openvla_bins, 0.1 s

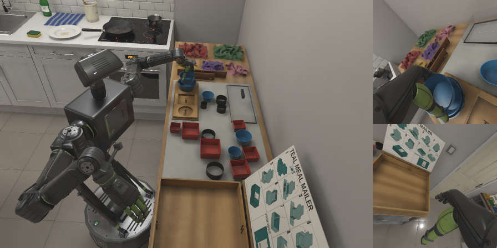R -187 274 906, -5 72 69, 90 33 -28, 96, tips 15 -12 123, 21 106 124, 4 106 125, -13 107 122, -28 104 102. L 12 -328 1810, -4 72 69, -52 58 -63, 96, tips 14 14 122, 21 -103 125, 4 -101 125, -13 -98 122, -28 -107 100. Base. Camera 1140, 5 -72 -69

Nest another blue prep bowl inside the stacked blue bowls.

128 128 128 128 128 128 255 128 128 128 128 128 128 128 128 128 128 128 128 128 128 128 127 133 133 127 128 128 228 128 128 128 128 128 128 128 128 128 128 128 128 128 128 128 128 128 128
